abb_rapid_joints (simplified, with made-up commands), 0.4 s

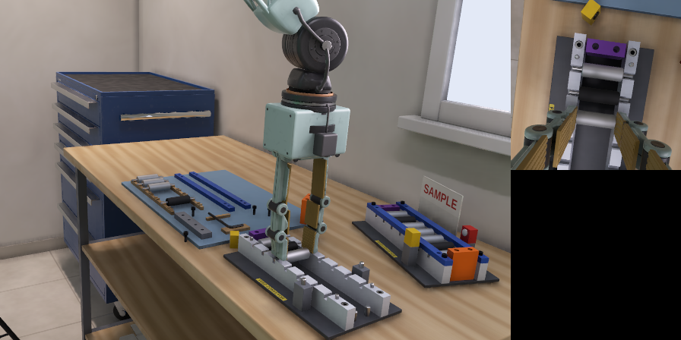R joints 19 67 68 0 46 71, 958 -317 68, 0 1 -100, 100 -1 0, 55. Torso joints 264. Base. Camera 421 -951 429, 55 79 -27, 83 -56 6
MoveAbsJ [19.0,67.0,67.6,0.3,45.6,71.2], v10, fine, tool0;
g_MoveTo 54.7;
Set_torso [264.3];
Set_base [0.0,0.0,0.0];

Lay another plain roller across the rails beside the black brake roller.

MoveAbsJ [19.0,67.0,67.7,0.3,45.5,71.3], v10, fine, tool0;
g_MoveTo 65.9;
Set_base [0.0,0.1,0.0];
